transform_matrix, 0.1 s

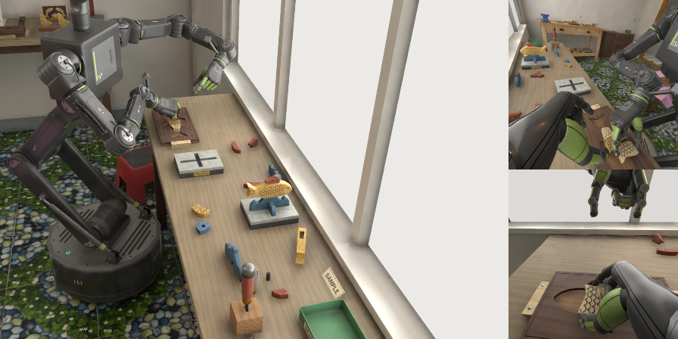R 254 233 60, -20 58 -79, 94 34 1, 35, tips 15 12 125, 15 79 125, 6 45 63, -10 43 56, -22 41 51. L 367 258 187, -64 -28 -72, -38 92 -2, 43, tips 15 -7 124, 15 -87 125, 6 -43 74, -10 -40 66, -21 -39 59. Base. Camera 1111 -1694 1105, -20 82 -54, 96 26 4
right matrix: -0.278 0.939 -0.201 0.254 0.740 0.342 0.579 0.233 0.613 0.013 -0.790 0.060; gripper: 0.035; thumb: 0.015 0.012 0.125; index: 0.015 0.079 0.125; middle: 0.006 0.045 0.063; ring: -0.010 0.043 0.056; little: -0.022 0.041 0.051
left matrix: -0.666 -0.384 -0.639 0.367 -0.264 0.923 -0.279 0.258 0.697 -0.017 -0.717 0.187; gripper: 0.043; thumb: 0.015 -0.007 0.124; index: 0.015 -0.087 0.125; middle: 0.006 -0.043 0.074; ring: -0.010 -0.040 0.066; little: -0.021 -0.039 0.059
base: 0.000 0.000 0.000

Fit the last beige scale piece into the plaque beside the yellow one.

right matrix: -0.289 0.936 -0.199 0.256 0.743 0.351 0.570 0.234 0.604 0.017 -0.797 0.059; gripper: 0.020; thumb: 0.016 0.028 0.123; index: 0.016 0.065 0.123; little: -0.021 0.041 0.052
left matrix: -0.665 -0.383 -0.640 0.367 -0.264 0.923 -0.278 0.258 0.698 -0.016 -0.716 0.187; ring: -0.010 -0.040 0.065
